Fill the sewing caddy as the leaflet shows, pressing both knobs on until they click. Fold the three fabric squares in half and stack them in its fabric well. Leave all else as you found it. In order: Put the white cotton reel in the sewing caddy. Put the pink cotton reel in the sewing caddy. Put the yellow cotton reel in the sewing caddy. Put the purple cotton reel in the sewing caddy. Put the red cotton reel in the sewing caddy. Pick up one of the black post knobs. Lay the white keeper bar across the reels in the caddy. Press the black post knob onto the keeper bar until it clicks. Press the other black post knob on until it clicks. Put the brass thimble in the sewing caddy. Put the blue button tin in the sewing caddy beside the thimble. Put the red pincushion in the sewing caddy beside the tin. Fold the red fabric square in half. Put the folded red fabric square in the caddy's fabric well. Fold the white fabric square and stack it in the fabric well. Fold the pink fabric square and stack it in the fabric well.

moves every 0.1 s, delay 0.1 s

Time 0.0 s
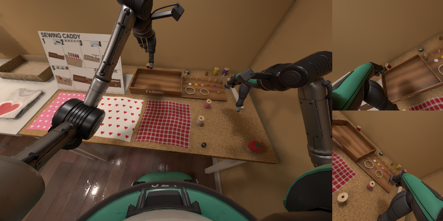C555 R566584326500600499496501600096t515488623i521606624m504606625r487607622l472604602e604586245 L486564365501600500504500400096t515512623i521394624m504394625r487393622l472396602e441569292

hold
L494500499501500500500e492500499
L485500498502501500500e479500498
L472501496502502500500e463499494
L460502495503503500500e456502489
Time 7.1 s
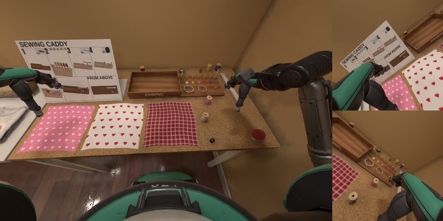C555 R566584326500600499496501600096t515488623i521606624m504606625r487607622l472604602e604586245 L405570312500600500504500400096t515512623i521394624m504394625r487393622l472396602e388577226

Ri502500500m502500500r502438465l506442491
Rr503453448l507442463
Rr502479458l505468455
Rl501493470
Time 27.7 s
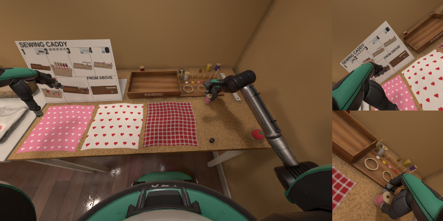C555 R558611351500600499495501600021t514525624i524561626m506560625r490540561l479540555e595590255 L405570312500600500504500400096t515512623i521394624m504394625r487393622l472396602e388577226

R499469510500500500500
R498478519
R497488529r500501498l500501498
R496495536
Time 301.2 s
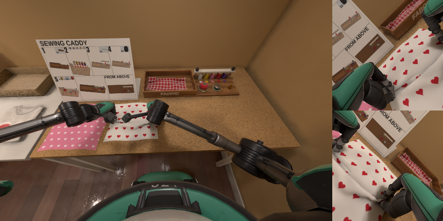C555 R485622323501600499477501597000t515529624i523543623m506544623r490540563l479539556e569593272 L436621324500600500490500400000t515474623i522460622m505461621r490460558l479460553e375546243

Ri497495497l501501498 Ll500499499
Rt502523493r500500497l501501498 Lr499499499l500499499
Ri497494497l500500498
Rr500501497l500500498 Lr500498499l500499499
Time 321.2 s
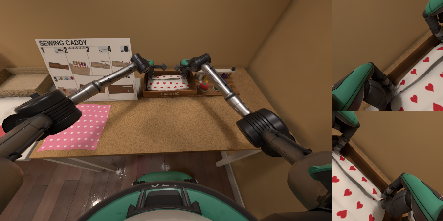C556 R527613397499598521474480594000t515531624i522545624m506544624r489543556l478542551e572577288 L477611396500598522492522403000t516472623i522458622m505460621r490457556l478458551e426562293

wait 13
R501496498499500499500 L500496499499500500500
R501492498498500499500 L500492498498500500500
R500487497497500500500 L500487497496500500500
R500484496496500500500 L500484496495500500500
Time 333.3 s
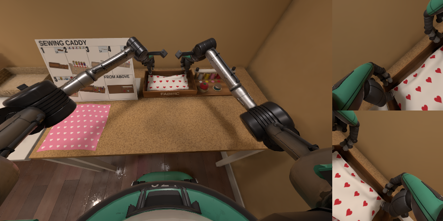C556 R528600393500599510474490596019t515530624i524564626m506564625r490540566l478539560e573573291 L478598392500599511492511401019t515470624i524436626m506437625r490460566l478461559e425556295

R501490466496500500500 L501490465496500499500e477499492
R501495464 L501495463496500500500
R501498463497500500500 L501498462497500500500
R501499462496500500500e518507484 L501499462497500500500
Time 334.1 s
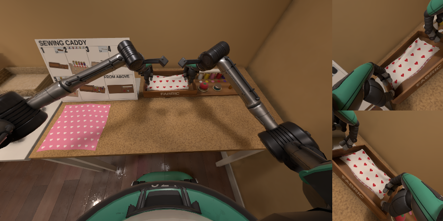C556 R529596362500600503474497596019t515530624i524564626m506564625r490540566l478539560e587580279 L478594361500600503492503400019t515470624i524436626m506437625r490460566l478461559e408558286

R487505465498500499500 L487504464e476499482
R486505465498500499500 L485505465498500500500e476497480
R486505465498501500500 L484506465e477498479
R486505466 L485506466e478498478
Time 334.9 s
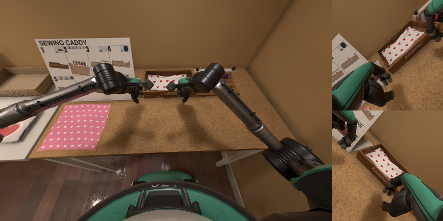C556 R519599336500600500475500597019t515530624i524564626m506564625r490540566l478539560e590586269 L468597336500600500492500400019t515470624i524436626m506437625r490460566l478461559e391557271

R500500500
hold
B500501500
B501509500
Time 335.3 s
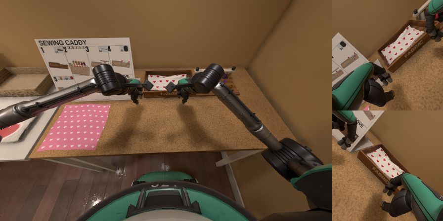C556 R519600336500600499475500597019t515530624i524564626m506564625r490540566l478539560e589586268 L468598335500600500492500400019t515470624i524436626m506437625r490460566l478461559e390557270

B503523500
B505537500
B506543500
B506542499
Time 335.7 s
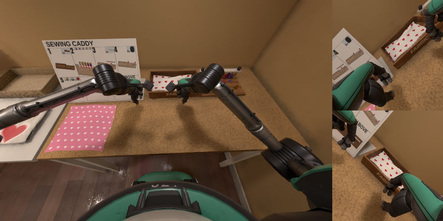C556 R519600336500600500475500597019t515530624i524564626m506564625r490540566l478539560e591586268 L468598335500600500492500400019t515470624i524436626m506437625r490460566l478461559e392557270

B504533499
B502518500
hold
hold
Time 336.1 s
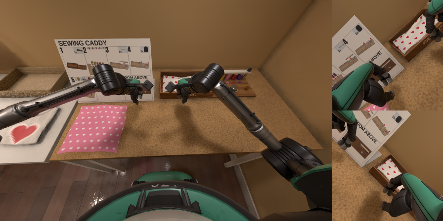C556 R520599336501600499475501597019t515530624i524564626m506564625r490540566l478539560e591586268 L469598335501600500492500400019t515470624i524436626m506437625r490460566l478461559e392557270

hold
hold
L497500500
hold
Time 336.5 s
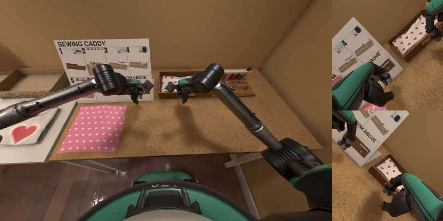C556 R519600336500600499475501597019t515530624i524564626m506564625r490540566l478539560e590586268 L468598335500600500492500400019t515470624i524436626m506437625r490460566l478461559e391557270

hold
hold
hold
hold
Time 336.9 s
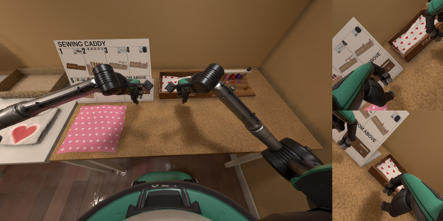C556 R519600336500600499475500597019t515530624i524564626m506564625r490540566l478539560e589586268 L468598335500600500492500400019t515470624i524436626m506437625r490460566l478461559e390557270

hold
hold
R499500499 L499500499m500499500
R493500497t500494500i500506500m500506500 L493500497t500506500i500494500m500494500
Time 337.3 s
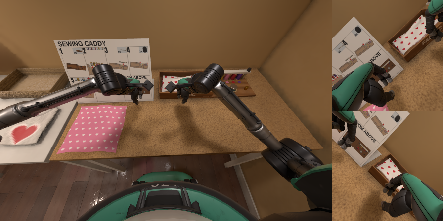C556 R519600336500600499475501597019t515530624i524564626m506564625r490540566l478539560e589586268 L468598335500600500492500400019t515470624i524436626m506437625r490460566l478461559e390557270

R485501494t500488500i500511500m500511500 L485501494t500512500i500489500m500488500
R476501490t500484500i500516500m500516500 L475502491t500516500i500484500m500484500
R469502487t500486500i500514500m500514500 L468502488t500515500i500486500m500486500
R466502486t500491500 L465502486
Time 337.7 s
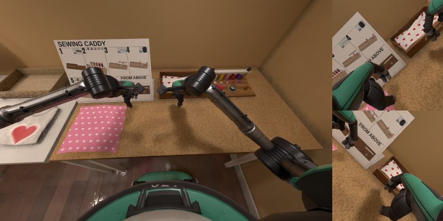C556 R512600333500600499475500597046t515517625i524577626m506577625r490540566l478539560e585588270 L460598332500600500492500400045t515483624i524423626m506422626r490460566l478461559e386555265

R465502486 L465503486
R466502486 L465503487
R466502487 L465503487
R466503488 L465503488
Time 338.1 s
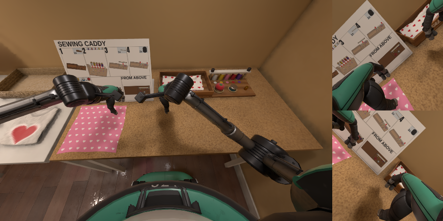C556 R497601327500600500475501597058t515511625i524583626m506583625r490540566l478539560e575591272 L445600326500600500492500400058t515490624i524417626m506417625r490460566l478461559e377547250

R465504488 L465504489
R465504490 L465504491
R465504492 L465505492
R465505493e473497506 L464505493
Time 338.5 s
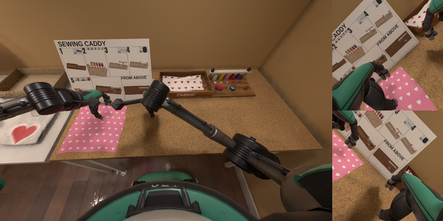C556 R482603322500600500475500597058t515510625i524583626m506583625r490540566l478539560e563592274 L430601322500600500492500400058t515490624i524417626m506417625r490460566l478461559e373536236

R464506493 L463505493
R464505493 L463505493
R464505493 L464506493
R465505493e476490509 L464506493
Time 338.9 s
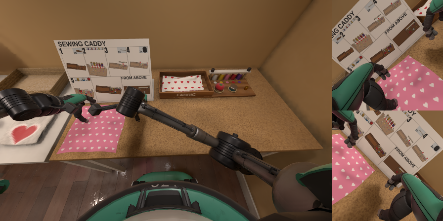C556 R467605319501600499475501597058t515510625i524583626m506583625r490540566l478539560e550591276 L414604319501600500492500400058t515490624i524417626m506417625r490460566l478461559e372527226

R465505493e480483516 L464505493
R466507493e481480517 L465507493e502491487
R467510493e481481515 L467510493
R471516493e484483512 L471516494
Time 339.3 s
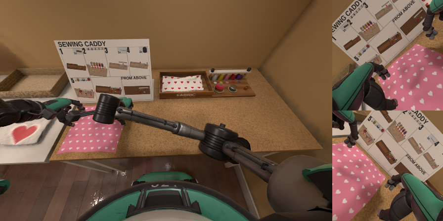C556 R452609316501600500475500597058t515510625i524583626m506583625r490540566l478539560e540585281 L399607316501600500492500400058t515490624i524417626m506417625r490460566l478461559e373521220

R477522494e487486509 L476522494
R487522496e494489508 L485522496
R495518498e500493507 L494518498
R500509500e502496504 L500510500
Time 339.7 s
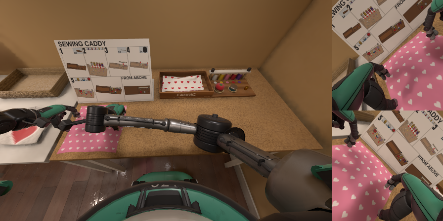C556 R443617314501600500475500597058t515510625i524583626m506583625r490540566l478539560e535578286 L391615314501600500492500400058t515490624i524417626m506417625r490460566l478461559e374522220

hold
R500500500
hold
hold
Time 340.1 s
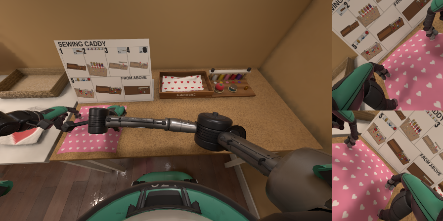C556 R443619314500600500475500597058t515510625i524583626m506583625r490540566l478539560e535577287 L391617314501600500492500400058t515490624i524417626m506417625r490460566l478461559e373523221

L500500500
hold
R500502499 L499503499
R499505499 L498505499
R498506500 L498506500
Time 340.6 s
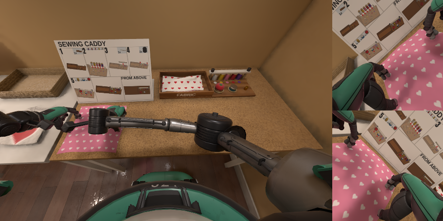C556 R443620314500600500475500597058t515510625i524583626m506583625r490540566l478539560e535577286 L390618314500600500492500400058t515490624i524417626m506417625r490460566l478461559e373523221

R498506500 L499506500
R499505500 L500505500
R500505500 L500504500
L500504500
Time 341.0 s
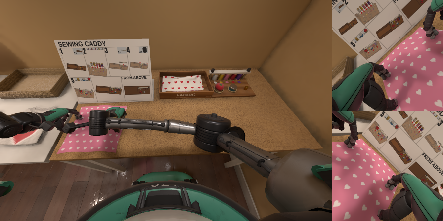C556 R442621315500600500475500597058t515510624i523583626m506583625r490540566l478539560e534578286 L390620315501600501492501400058t515490624i524417626m506417625r490460566l478461559e373524222

Li500499500
R500504500 Lm501499500
Rt501500500i501501499 Lt501499500
Li500498499m501498500
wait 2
Li500499501
Ri499499501 L500503500500500500500i500500501
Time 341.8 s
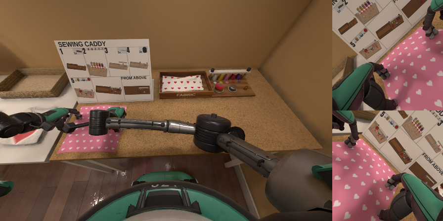C556 R442621315500600500475500597059t515510624i524584625m506584625r490540566l478539560e534578286 L390620315500600501492501400059t515490624i523416625m506417625r490460566l478461559e373524222

Lm500499501
Rm501500501 Lm500499501
Rt502500500
Rt501503500i500498500m501498501 Lt501496501i500503500m500502501
R500504501t501505500i500496500m500495500 L500504501t501494500i500505500m500505500
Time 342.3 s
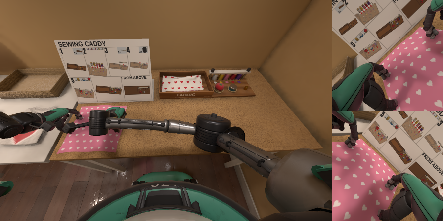C556 R442621315500600500475500597058t515510624i524583626m506583625r490540566l478539560e534578286 L390620315500600501492501400059t515490624i523417625m507417625r490460566l478461559e373524222

R499504502t500505500i500496500 L500504502t501495500
R499504503i500495500m500495500 L500504503t501500500i500505500m500505500
R499504504i500495500m500495500 L499503503i500505500m500505500
R499504504i500495500m500495500 L499503503i500505500m500505500
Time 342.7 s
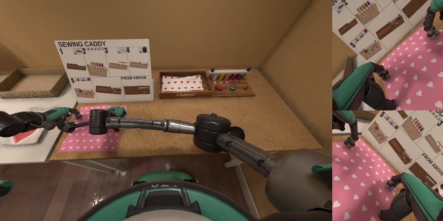C556 R442621315500600500475500597054t515510624i523579626m506580625r490540566l478539560e534578286 L390620316500600501492501400056t515491624i523421625m506421625r490460566l478461559e372525223

R499504503t501501500i500494500m500495500 L500504503i500505500m500505500
R500504503i500494500m500495500 L500504503t500499500i500505500m500505500
R500504503i500494500m500495500 L500504503t500499500i500505500m500505500
R499504504i500494500m501495500 L500504503i500505500m500505500
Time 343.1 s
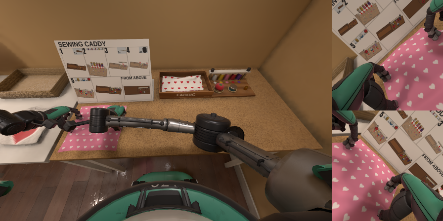C556 R442621317500600500475500597050t515509624i523574626m506575625r490540566l478539560e534577286 L390620317500600501492501400052t515494624i523427625m506426625r490460566l478461559e372526224

R499504503i500493499m500495500 L499503502t500499500i500505500m500505500
R499504503t500502500i501493500m500495500 L499504502i500505500m500505500
R500504503m500495500 L499504502i500505500m500505500
R500504503i500494500m500495500 L499504502i500505500m500505500
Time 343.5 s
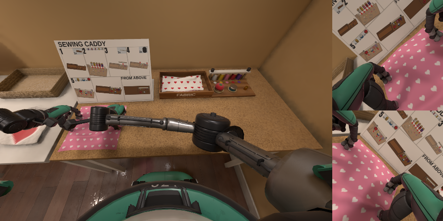C556 R441621318500600500475500597045t515509624i524568626m506569625r490540566l478539560e533577286 L390620318500600502492502400048t515495624i523432625m506432625r490460566l478461559e372526224

R499504502i500493499m500495500 L499504502i500505500m500505500
R499504502i500493499m500495500 L500504502i500505500m500505500
R499504503i500498500m500495500 L500504502i500505500m500505500
R499504503m500495500 L499504502i500505500m500505500
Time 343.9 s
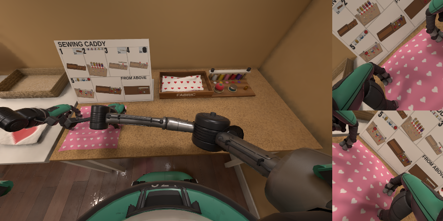C556 R441621319500600500475499597039t515509624i524563626m506563625r490540566l478539560e533577286 L390620320500600502492502400042t515494624i523437625m506437625r490460566l478461559e372527225

R499504502i500501500m500495500 L499504502i500505500m500505500
R499504502m500495500 L499504502i500505500m500505500
R499504503t500505500i501500500m500499500 L499504502i500505500m500506500
R499504503t500513499i500496499m500497498r500500499l501500499 L499504501i500505500m500506500
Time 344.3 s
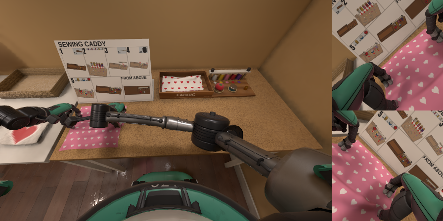C556 R441621321500600500475500597036t515509624i524561625m506559625r490540566l478539560e532576287 L390620321501600502492502400036t515493624i523443626m507442626r490460566l478461559e372528226

R499504503t501522498i499492498m500494497r500500497l501500497 L499504501i500505500m500506500
Rt502528496i498490497m500491496 Li500506500m500501500
Rt502526495i498491497m500492497r500500497l501500497 L499505499i500506499
Rt502520495i499493498m499493498r500500497l501500498 Lt500490500i500502499m499504499
